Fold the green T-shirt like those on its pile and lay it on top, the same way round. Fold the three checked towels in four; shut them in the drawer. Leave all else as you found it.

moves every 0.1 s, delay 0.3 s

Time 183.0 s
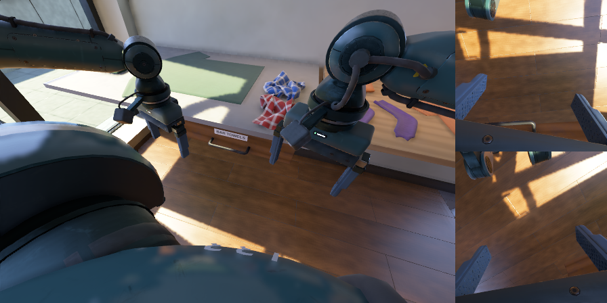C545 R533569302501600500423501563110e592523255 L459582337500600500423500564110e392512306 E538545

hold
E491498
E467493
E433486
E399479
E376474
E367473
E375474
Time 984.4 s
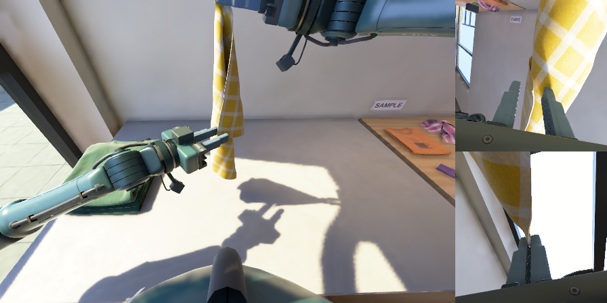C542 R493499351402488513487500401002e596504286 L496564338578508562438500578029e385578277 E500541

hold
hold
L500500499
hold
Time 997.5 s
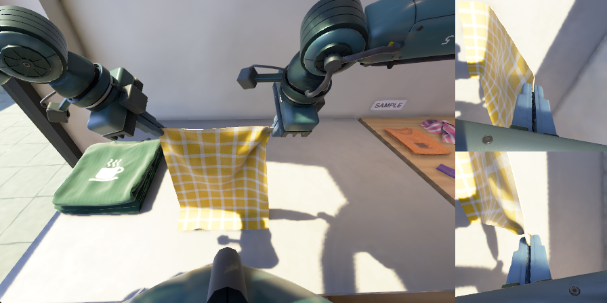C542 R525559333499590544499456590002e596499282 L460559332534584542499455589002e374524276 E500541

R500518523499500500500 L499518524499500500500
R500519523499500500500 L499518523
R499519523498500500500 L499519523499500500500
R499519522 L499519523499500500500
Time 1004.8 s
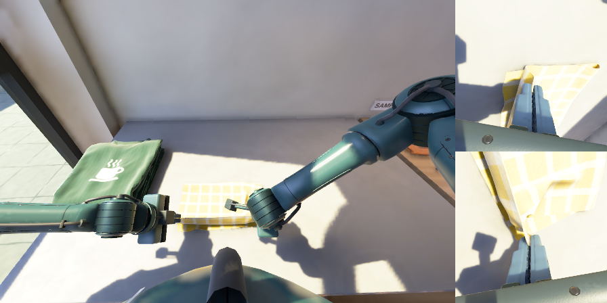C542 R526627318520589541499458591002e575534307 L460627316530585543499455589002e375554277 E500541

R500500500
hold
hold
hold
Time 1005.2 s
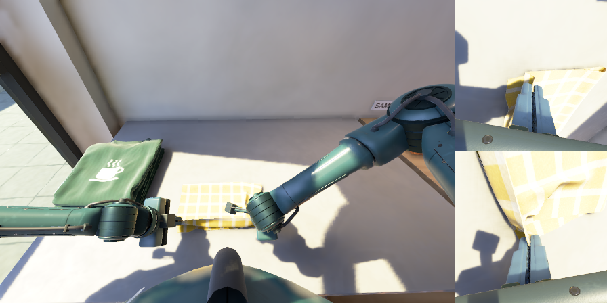C542 R526630318520589540499459591002e575536307 L460630315530585542499456590002e375556277 E500541

R500495503500501498500 L500495504
R500489507501502497500 L500490508
R499482512502502495500 L499483514
R499479516502503493500 L499479517501500501500
R499477518502503493500 L500476519
R500477519502504493500 L500476520501499501500
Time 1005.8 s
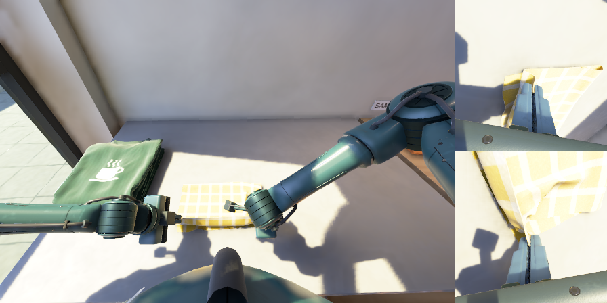C542 R526627319523589540499459591002e574535308 L460628317530585542499456590002e375554278 E500541

R500477519502504492500 L500477520501499501500
R500477519502503492500 L500478520
R500477519503503493500 L500478520501500501500e503485507
R501478520503503493500 L499478521
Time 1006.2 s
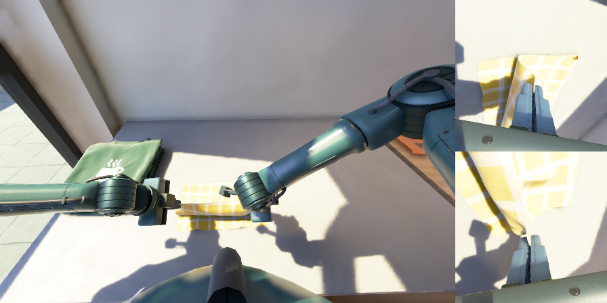C542 R526617327534584541499456590002e569528308 L460617325529585544499455589002e376548280 E500541

R500478520501503495500 L499478521
R499477520500502497500 L499477521
R500476521 L500476520
R500476521 L500475521499500500500
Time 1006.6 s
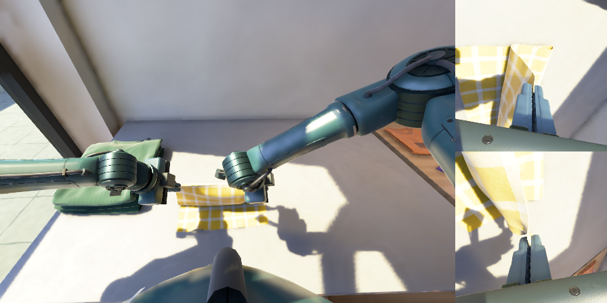C542 R526608334544579542499454589002e566524308 L460609333527585545499454589002e377543282 E500541

R500476522499500500500 L500476522
R500478522 L499477522499500500500
R500481524499500500500 L499481522499500500500
R499486524 L500485523
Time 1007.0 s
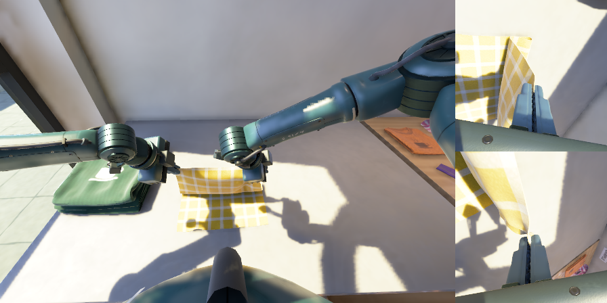C542 R526598343547578541499454589002e566519307 L460599342527586544499454589002e379539285 E500541

R499492525499500500500 L499492525499500500500e509495510
R499498527 L499498527498500500500e510496511
R499504529498499500500 L499503528e513499513
R499508529498499500500 L499507529498500500500
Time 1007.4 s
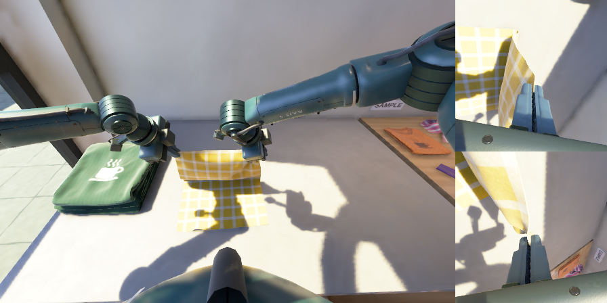C542 R526589353547579539499456590002e565517306 L460590352527586543499456590002e383535289 E500541

R500511527 L498510528
R499514524500500500500 L499515524
R499521520 L499521520
R499525516501500500500 L499525516502499500500
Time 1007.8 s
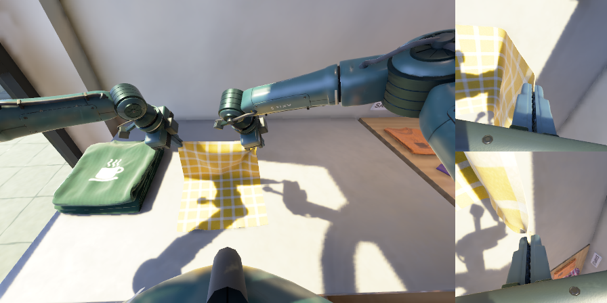C542 R526591365546580537499459591002e561522308 L460592364527588540499459591002e389536295 E500541

R500520505502500500500 L499521505
R500513492503500500500 L500513492503500500500
R501507478504500500500 L501506478504500500500
R501505469504500500500e511487497 L501506469503500500500e484498486
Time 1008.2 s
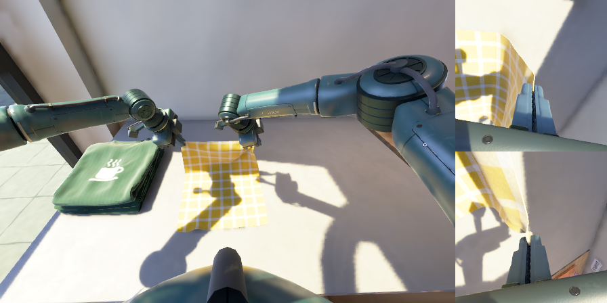C542 R526600373547580537499458591002e556529310 L460601372527587541499458591002e392541297 E500541

R501506467e508490498 L501507467502500500500
R501508470501500500500 L501508470
R501510472 L501511472501501501500
R501511473 L501512473
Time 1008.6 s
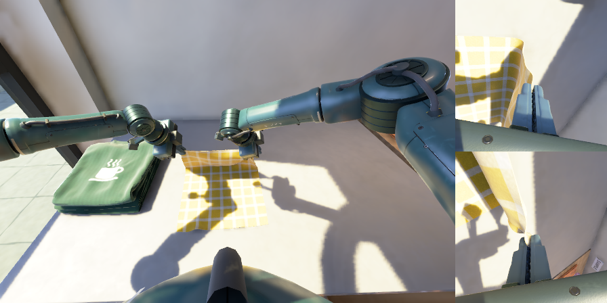C542 R526603365547578542498454589002e559527309 L460604364527585544499454589002e387541294 E500541

R501512472500501500500 L500513473501500500500
R501513472 L501513473
R501513473 L501513473
R501513473498500500500 L501513474499500500500
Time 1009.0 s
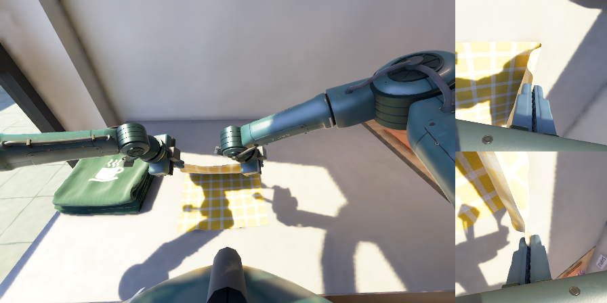C542 R526608352547577543498452588002e562526309 L460609351527585546499452588002e382543288 E500541

R501513473496500500500 L500514474498500500500
R500513474496500500500 L501514474
R500513476496500500500 L501513476498500501500
R500512479496500500500 L501512479
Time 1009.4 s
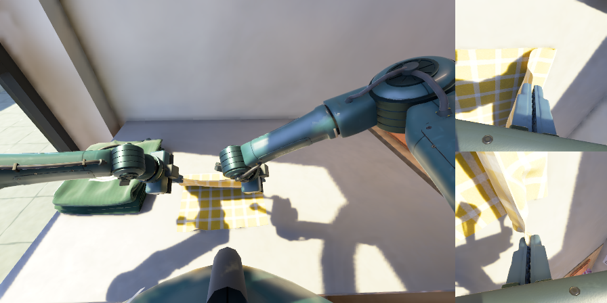C542 R526613340547578542499453588002e563528309 L460614339527585546499453588002e379547284 E500541

R501509485 L501509484
R501506490498500500500 L500507489499500500500e499499499
R500503494 L500503495e500499500
Le501499501
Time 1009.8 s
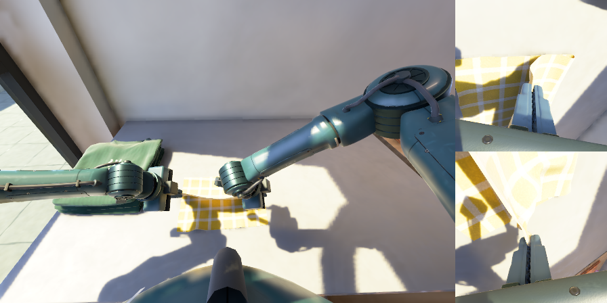C542 R526619331547580538499458591002e562531310 L460619330527586544499454589002e377550282 E500541

hold
L500500500
hold
hold
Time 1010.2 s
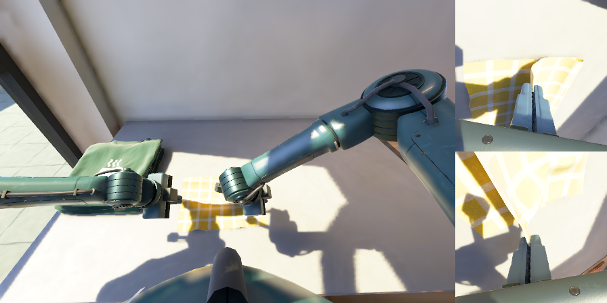C542 R526620329547581537499459591002e562532310 L460620328527586544499455589002e377549282 E500541

R500502498 L500502498
R500504496 L500504495
R500506492499500500500 L500506491
R501506491 L500507489
R501507490499500500500 L501507489499501500500
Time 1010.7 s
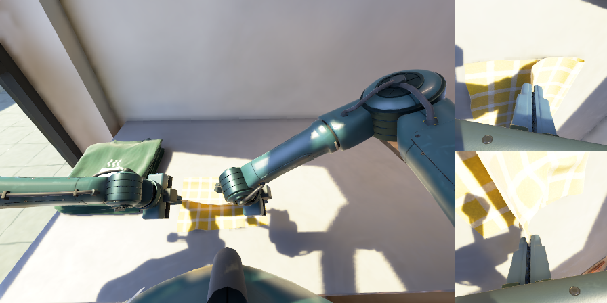C542 R526620328547581537499459591002e562532310 L460621327527586543499455589002e377550282 E500541

R500508489499501500500 L501508489
R500508489 L501508489
R500508489499500500500 L500508488499500500500
R500508490e497502501 L501508487
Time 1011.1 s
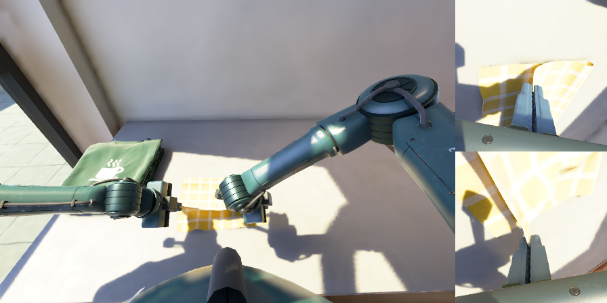C542 R526623324547581535499461592002e562534310 L460624322527586543499456590002e377552281 E500541

R500508490499500500500 L501508488
R501507490 L501507490499500500500
R501506491499500500500 L500507491
R500504494 L500505493
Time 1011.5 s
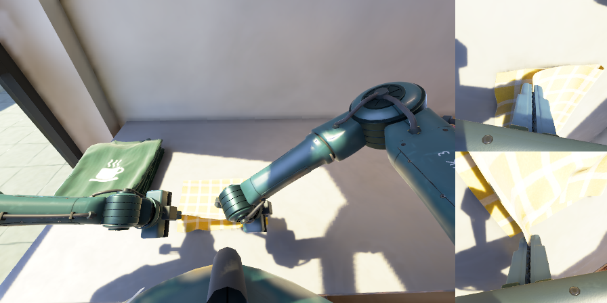C542 R526628320547581535499461592002e560537310 L461629317527587542499457590002e376555280 E500541

R500503496499500500500 L500503495
R500502498
R500501499
hold
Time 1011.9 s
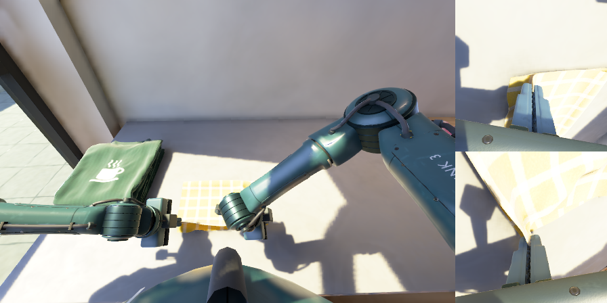C542 R526630317547582534499462593002e560539311 L461630315527587541499457590002e376556279 E500541

hold
R500500500500500500515 L500500500500500499516
hold
hold
hold
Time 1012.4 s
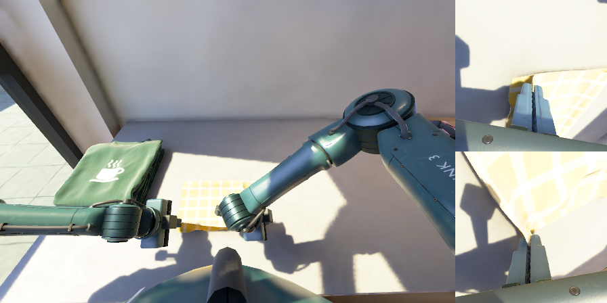C542 R526630316547582534499463593002e559539310 L461631314527587541499457590003e376556279 E500541

hold
hold
R503498498499500502500 L499498496499500501500
R506496496498499504500 L497496491498500501500
R510493495496498507500 L495492487497500500500
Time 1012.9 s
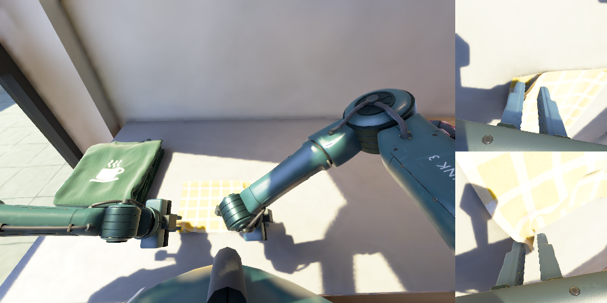C542 R526630316547582534499463593017e559539310 L461631314528587541499457591018e376556279 E500541

R511491494495497509504 L494490486496500500504
R511489494495497509500 L495488490496500501500
R510488496495497509507 L496487494496500501510
R509486497494497509500 L497485498495500500500
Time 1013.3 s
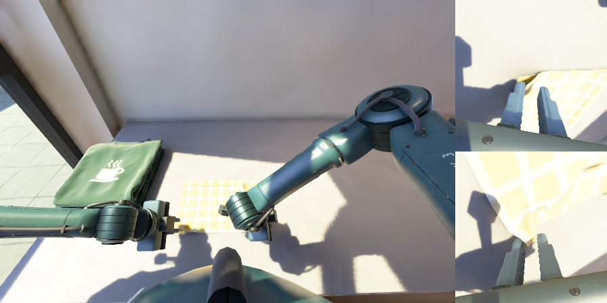C542 R530628315540586531500466594018e569535309 L459628310527588538499460592018e374554276 E500541

R509485498494498509507 L498484499495500500507
R508484498494498509500 L498483500495500501500
R507483498493498509507 L499482500495500501506
R507481499493498509500 L499481501495499501500
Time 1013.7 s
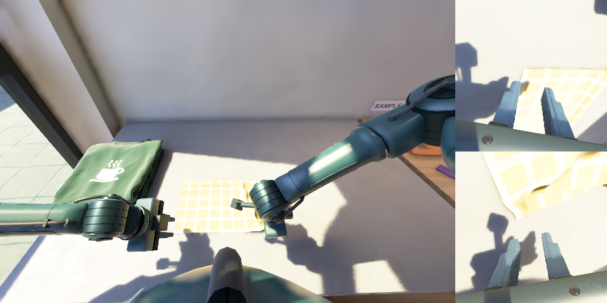C542 R533623313528592527499472596028e580531305 L457623308526590533499466594028e372551275 E500541

R507480499494499508505 L499480501495499501506
R505481498495499507500 L499481502495500500500
R503483499495498507500 L499483503495500500500
R502487500496499505500 L499487503
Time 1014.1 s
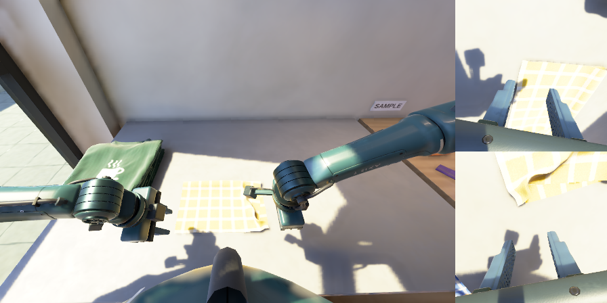C542 R537615312513598517500483598047e597525295 L456615308524593526499473596046e372546275 E500541

R502490500497499504500 L501491503498500500500
L501496501
R500499500499500500503 L500498501500500500503
hold
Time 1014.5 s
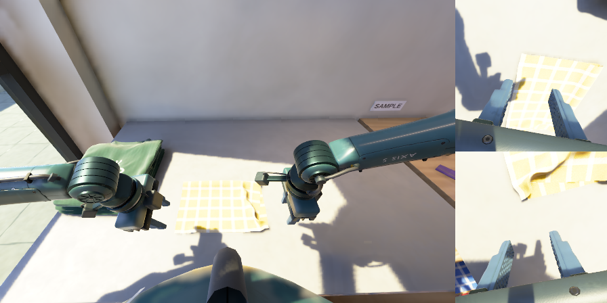C542 R538608312504599511499489599047e604524289 L456608309524595521499478598047e372543276 E500541

R500500500500500500500
hold
hold
hold
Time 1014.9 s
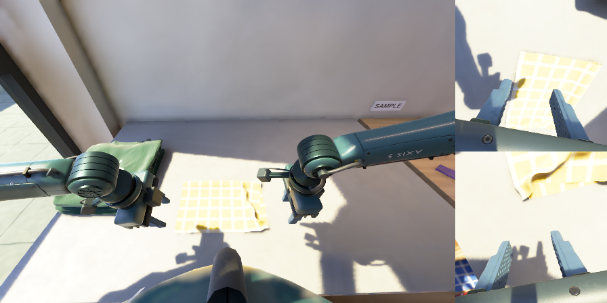C542 R538608312503599510499490599050e604524289 L456608309524595521499479598050e372542276 E500541

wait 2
R497500501500504500500 L501501504499503501500e502503504
R494500502499508501503 L502501509498507502503
R490500503498512501500 L503500515497512503500
R487500503498515501504 L504500518497515503503
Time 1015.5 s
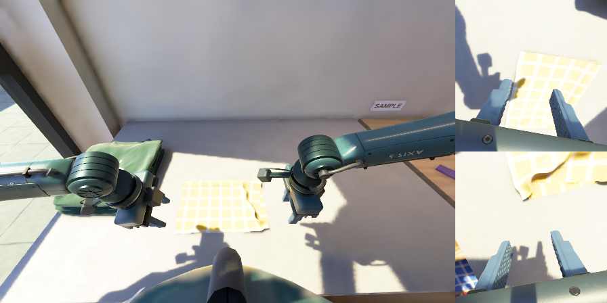C542 R538608312503599510499490599050e604524289 L456608309524595521499479598050e372542276 E500541

R485502502498517501500 L506501519497516503500
R485502503498517501503 L507501519496516503503
R485502503498517502500 L508501519496517504500
R484502502498516502500 L508502518497517504500
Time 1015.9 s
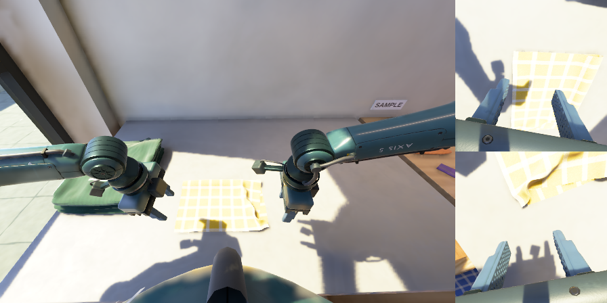C542 R534606313503600508515492599056e601523292 L457607315523596513515483597056e375541281 E500541

R484502503499517502500 L508502518497517504500
R484502502498517501505 L508503517497516503505
R484503502498517501500 L510503517497516503500
R483503502498516502500e484500508 L510503516497516504500
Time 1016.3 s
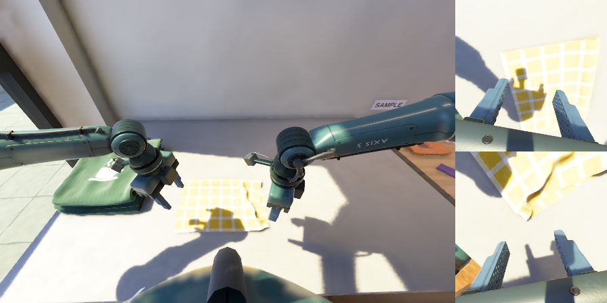C542 R527607314502600504541495591059e594525297 L461607323519598502542490590059e385541291 E500541

R483503502498516502500 L511503516497517504500e524499519
R483503502499517501504 L511503516498517503504e524498517
R483504502500517501500 L512504516500517502500
R483505502500517501500 L512505516501516502500
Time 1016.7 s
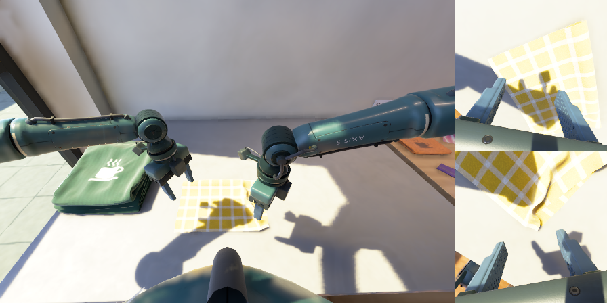C542 R521608315501600501560498580064e589525300 L465608330514599494560497580064e392541297 E500541

R482506502501517501500 L514506516502517501500
R482507502501517500503 L516508516503517501500
R482509502501517500500 L517509515503517501500
R482510502500517500500 L518510515503517501504
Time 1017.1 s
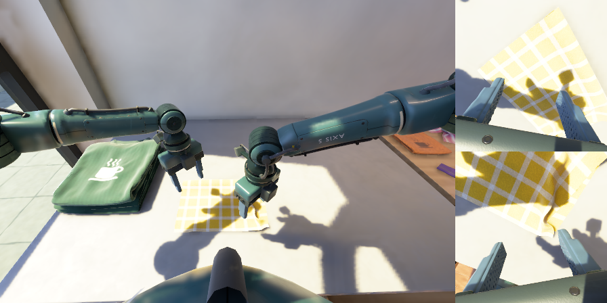C542 R513610316500600501580500560068e581526304 L470610337507599490580500560068e404542305 E500541

R482511502500517501500 L519511515502517500500
R481511502501517501500 L520512515502517500503
R481512501501517500500 L521513515503517501500e527505507
R482513501501517500503 L521513514503517501500e529506507
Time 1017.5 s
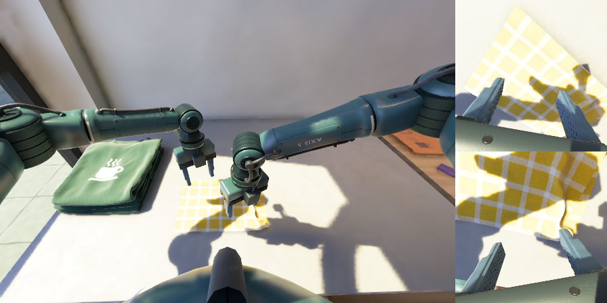C542 R506613317500600502591499541071e575528307 L477613343504600492591500541070e412544308 E500541

R483513501501515500500 L520513512502515501500e526506504
R485511501501513500500 L518511510502513500500
R489508501500510500500 L514508507502510500500
R492506500500507501500 L510506505502507500500
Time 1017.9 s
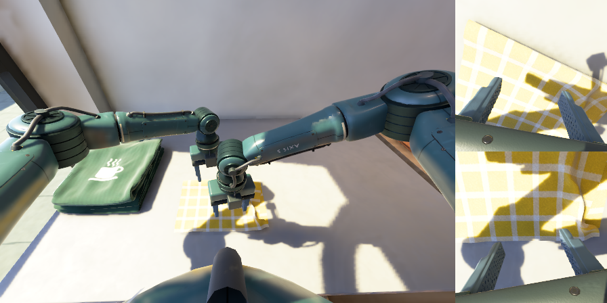C542 R498618317500600503599499517074e567532309 L486618349501600494599500517073e424547311 E500541

R495503500500504501500 L506503503
hold
L500500500500500500500
hold
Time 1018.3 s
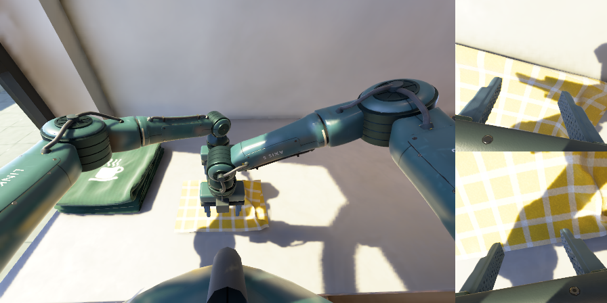C542 R493622318500600503600500501074e561535310 L492623352500600496600500501073e433550312 E500541

hold
R501502500 L500503499
R501506500 L500506499
R501510500 L500510499
R501513500500499500500 L500512500
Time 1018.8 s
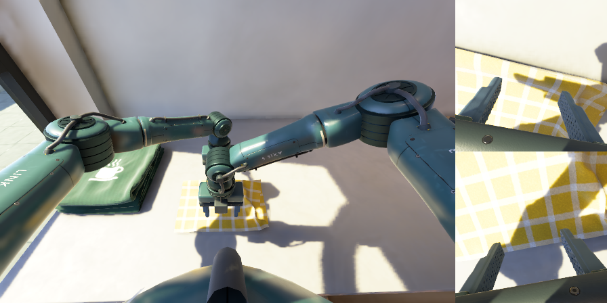C542 R493623318500600503600500500074e561535310 L492623352500600496600500501073e433550312 E500541

R501514499 L500514499500499500500
R502514499 L500514499
R501513499501499500500 L500512499
R501510500 L500510500
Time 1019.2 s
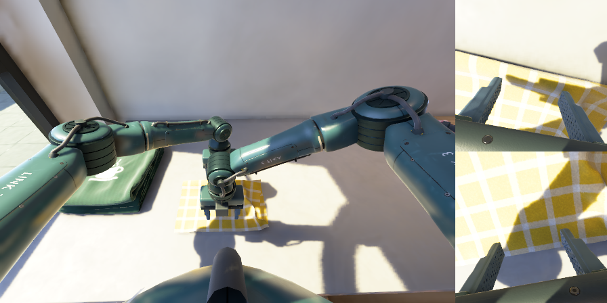C542 R493627318500600503600500501074e561538310 L492627352500600496600500501073e433552312 E500541

R501508499 L500508500
R501506500 L500506500
R500503500
hold
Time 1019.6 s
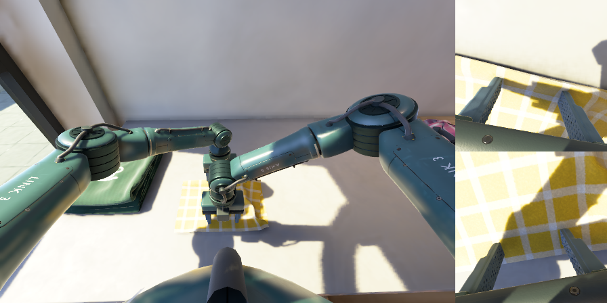C542 R494632318500600504600500502074e560541310 L493632352500600496600500501073e434555312 E500541

hold
R500501500 L500501500
R500502500 L500503500
R500504500 L500504500
R500504500 L500505499
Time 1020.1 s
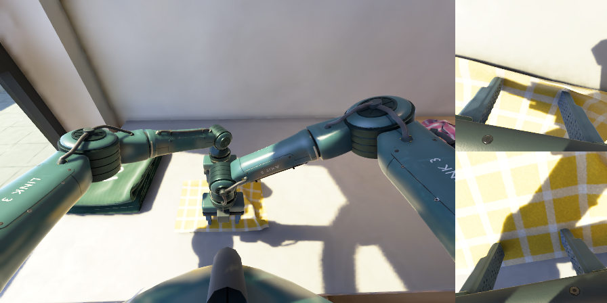C542 R494633318500600504600500502074e560542311 L493633352500600496600500501073e434556311 E500541

R500505500 L500505499
hold
hold
R500504500
